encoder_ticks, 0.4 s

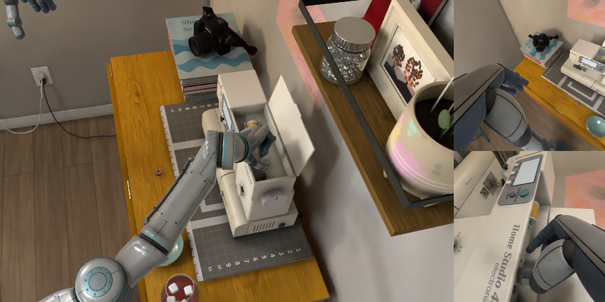R joints 103 6 96 35 -82 -63 -21, 795 -34 289, 52 -32 -79, 53 85 1, 13, tips 15 25 122, 15 70 123, 6 37 87, -8 31 78, -18 33 70. L joints 170 -17 -50 37 138 164 144, 397 198 659, 7 -36 -93, -58 -77 26, 93, tips 15 10 122, 21 -103 119, 4 -105 123, -13 -106 119, -28 -102 98. Torso joints 844. Camera 369 -548 1222, 31 50 -81, 89 -45 6
3217,2112,3137,2447,1117,1328,1808,13,15,25,122,15,70,123,6,37,87,-8,31,78,-18,33,70,3978,1856,1480,2469,3620,3915,3684,93,15,10,122,21,-103,119,4,-105,123,-13,-106,119,-28,-102,98,844

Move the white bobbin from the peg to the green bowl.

3199,2118,3160,2460,1088,1327,1813,13,15,25,122,14,70,123,6,36,87,-8,31,78,-18,33,71,3978,1859,1483,2465,3612,3920,3682,93,15,10,122,21,-103,119,4,-105,123,-13,-106,119,-28,-102,98,844
